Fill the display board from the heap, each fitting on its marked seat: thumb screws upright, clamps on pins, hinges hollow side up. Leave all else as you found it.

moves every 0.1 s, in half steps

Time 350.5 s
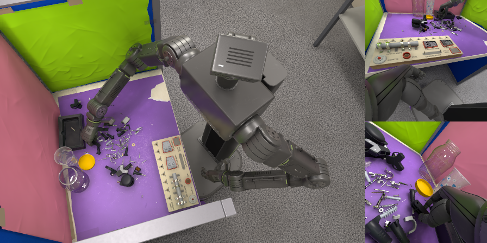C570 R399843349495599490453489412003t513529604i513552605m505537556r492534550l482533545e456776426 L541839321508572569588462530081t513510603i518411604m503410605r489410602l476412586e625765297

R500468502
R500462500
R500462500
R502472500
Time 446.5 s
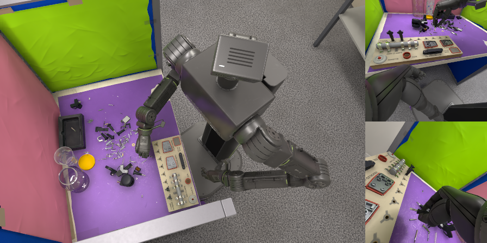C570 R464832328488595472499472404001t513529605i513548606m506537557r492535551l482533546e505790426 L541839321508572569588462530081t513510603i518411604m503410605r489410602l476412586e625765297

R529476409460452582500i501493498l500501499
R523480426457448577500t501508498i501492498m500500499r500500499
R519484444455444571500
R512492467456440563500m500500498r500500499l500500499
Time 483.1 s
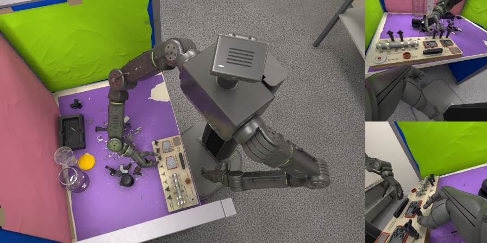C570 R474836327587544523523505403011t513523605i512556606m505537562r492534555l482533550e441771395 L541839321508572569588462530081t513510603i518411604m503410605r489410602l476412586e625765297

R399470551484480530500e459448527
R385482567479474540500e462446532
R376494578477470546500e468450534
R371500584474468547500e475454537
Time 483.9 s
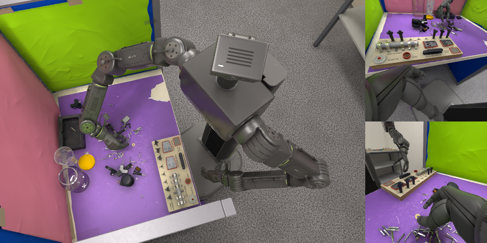C570 R436834349552581527548498413011t513523605i512556606m505537562r492534555l482533550e432757406 L541839321508572569588462530081t513510603i518411604m503410605r489410602l476412586e624765297

R414504560484478534500
R432502548487482529500
R456500533
hold
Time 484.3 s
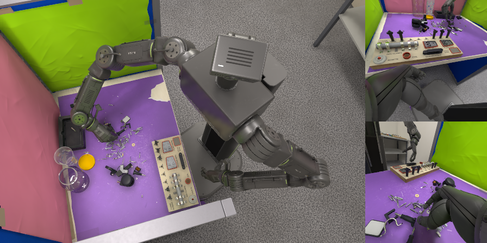C570 R424835357535590525557500418011t513523605i512556606m505537562r492534555l482533550e432754410 L541839321508572569588462530081t513510603i518411604m503410605r489410602l476412586e625765297

R491498507498496504500
hold
hold
hold
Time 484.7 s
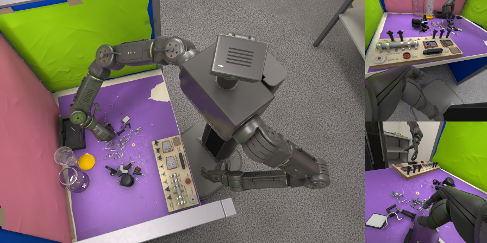C570 R422835358533591524559500419011t513523605i512556606m505537562r492534555l482533550e432754410 L541839321508572569588462530081t513510603i518411604m503410605r489410602l476412586e625765297

R515512510502498500500
R528524517502496498500
R539538525502494496500
R539546525502494496500
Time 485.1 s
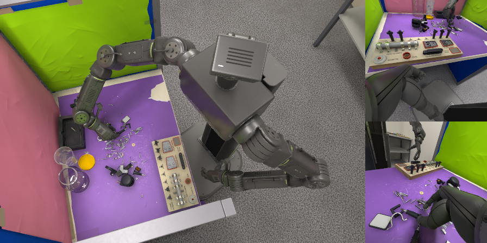C570 R426839360534591526561500420011t513523605i512556606m505537562r492534555l482533550e432755411 L541839321508572569588462530081t513510603i518411604m503410605r489410602l476412586e625765297

R530548520
R519544510
R509532505
hold
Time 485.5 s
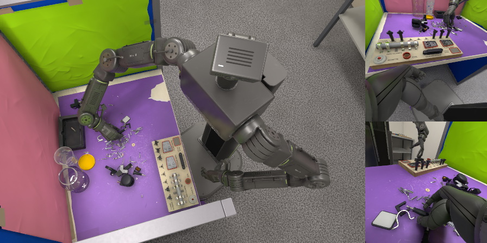C570 R429846362534590527562500421011t513523605i512556606m505537562r492534555l482533550e434759409 L541839321508572569588462530081t513510603i518411604m503410605r489410602l476412586e625765297

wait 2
Rt499500500
hold
Rt499503500i500496500
R502500502t499505500i500494500
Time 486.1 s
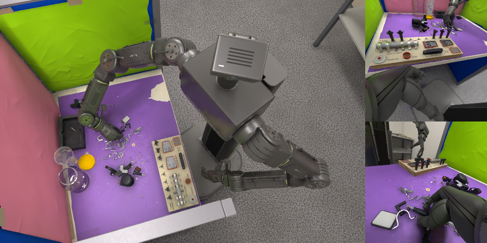C570 R429846362534590527562500421010t513524605i513555606m505537562r492534555l482533550e434760409 L541839321508572569588462530081t513510603i518411604m503410605r489410602l476412586e625765297

hold
R500500502t500505500i501492500
Rt500505500i501492500
Rt500505500i501492499
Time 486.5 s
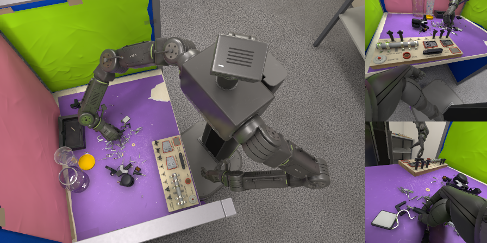C570 R429846362534590527562500421003t513528605i513549607m505537562r492534555l482533550e434760409 L541839321508572569588462530081t513510603i518411604m503410605r489410602l476412586e625765297

Rt500503499i501494498
Rt501507497i502490496m500499498r500500498l500500499
Rm500500497l501500498
R502496500t500506498i501493497r500500497e494492499
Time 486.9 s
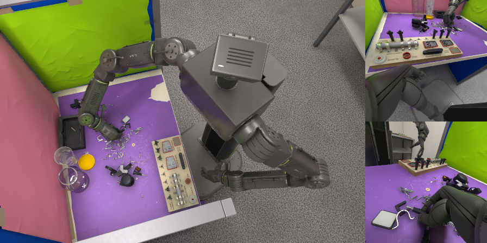C570 R429846362534590527562501421002t513528604i514548606m505537560r492534554l482533549e434760409 L541839321508572569588462530081t513510603i518411604m503410605r489410602l476412586e625765297

R502488500t500505499i501495498m500500497l501500498
R502478500r500500498
R502470502
R502462502r500501498l500501499
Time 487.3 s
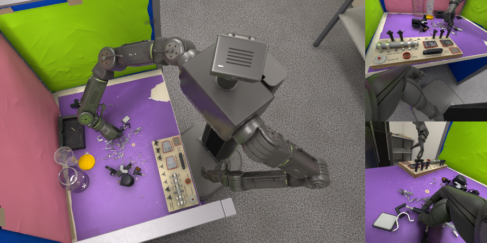C570 R429843362534590527562501421002t513528605i514548606m505537558r492534552l483533547e433757410 L541839321508572569588462530081t513510603i518411604m503410605r489410602l476412586e625765297

R502460502
R502470500
R502482500
hold
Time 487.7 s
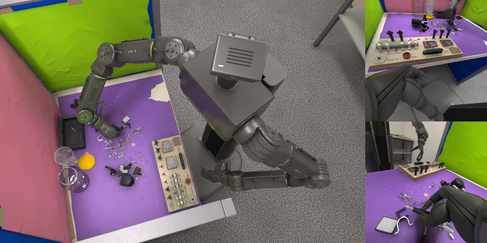C570 R429838362534590527562501421002t513528605i514548606m505537558r492535551l482534546e432755413 L541839321508572569588462530081t513510603i518411604m503410605r489410602l476412586e625765297

hold
hold
R510492483489494507500
R522484464480488516500
R539476440466482530500
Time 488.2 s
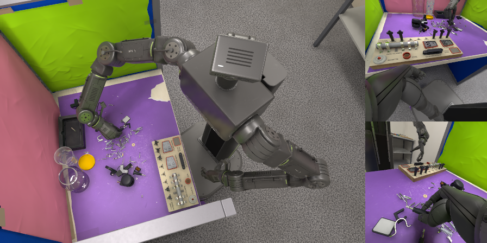C570 R430838360531592524563499423002t513528605i514548606m505537558r492535551l482534546e432754414 L541839321508572569588462530081t513510603i518411604m503410605r489410602l476412586e625765297

R556468422459480543500t502506498
R574460406451484557500e499470540
R587456397448492564500
R594456400450500565500t500506498i500493498m500500499
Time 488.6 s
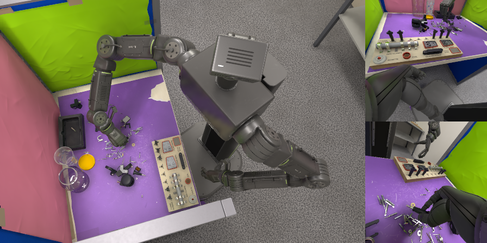C570 R438834347503600505570502429002t514528604i514548606m505537558r492535551l482534546e432750419 L541839321508572569588462530081t513510603i518411604m503410605r489410602l476412586e625765297

R596458407453506561500t500507498l500500499
R599460411455510557500i500492498m500500498r500500499e527544511
R603464415455516557500e559592515
R602466417455524559500l500501499e591632511
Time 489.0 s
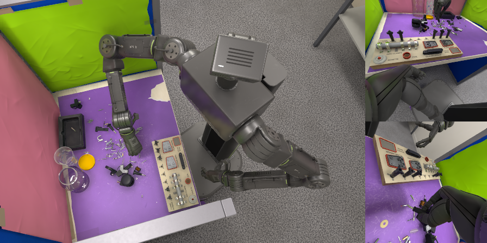C570 R452828332471594484567508426001t513528604i513548606m505537556r492535550l482534545e435754421 L541839321508572569588462530081t513510603i518411604m503410605r489410602l476412586e625765297

R602470421454536563500i501492497r500501499e625658501
R605474426452550567500e663672485
R610482438452560567500e696666475
R612490455454568563500e717644467
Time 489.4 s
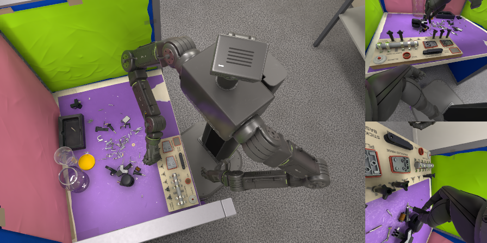C570 R467825320438574473548509413001t513528604i513548606m505537556r492536549l482535545e456779420 L541839321508572569588462530081t513510603i518411604m503410605r489410602l476412586e625765297

R605502480460570552500e711608468
R595518501465566540500e687574472
R573530513473552527500e638542478
R547542514
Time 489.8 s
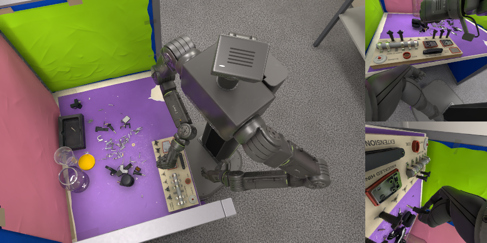C570 R480826318416552487515499401001t513528604i513548606m505537556r492536549l482535545e484793415 L541839321508572569588462530081t513510603i518411604m503410605r489410602l476412586e625765297

R525538509491516509500
hold
Rt500506499i501493498
Rt500505499i501495499
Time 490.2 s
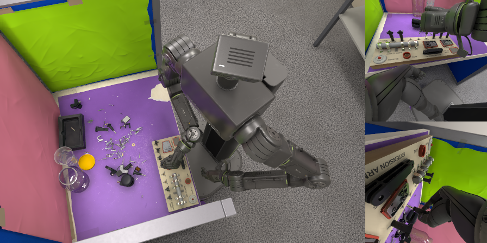C570 R484830319413548491508495400002t513528604i513548606m505537556r492536549l482535545e490794414 L541839321508572569588462530081t513510603i518411604m503410605r489410602l476412586e624764297

Rm500500501r500499501l500499501
Ri501494498
hold
hold
